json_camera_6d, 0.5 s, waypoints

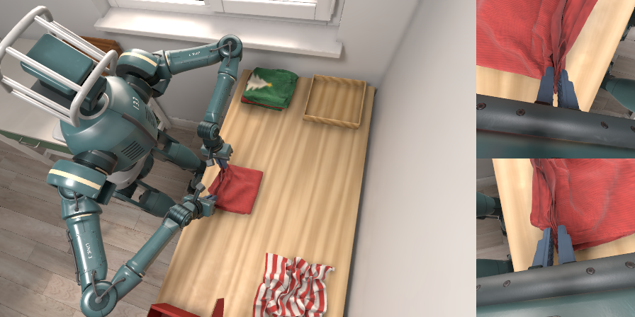R -101 153 1063, 40 -14 91, 91 19 -37, 8. L -61 27 1113, 21 59 78, -92 -15 36, 8. Base. Camera 1045, -14 -42 -89
{"right": {"position": [-0.101, 0.153, 1.063], "rotation": [0.124, -0.971, -0.205, 0.909, 0.194, -0.368], "gripper": 0.008}, "left": {"position": [-0.061, 0.027, 1.113], "rotation": [-0.329, 0.793, -0.513, -0.922, -0.151, 0.357], "gripper": 0.008}, "base": [0.000, 0.000, 0.000]}

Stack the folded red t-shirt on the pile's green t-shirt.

{"right": {"position": [-0.027, 0.118, 0.939], "rotation": [0.171, -0.959, -0.224, 0.891, 0.247, -0.380], "gripper": 0.005}, "left": {"position": [0.013, -0.007, 0.986], "rotation": [-0.308, 0.822, -0.478, -0.917, -0.122, 0.381], "gripper": 0.008}, "base": [0.000, 0.000, 0.000]}
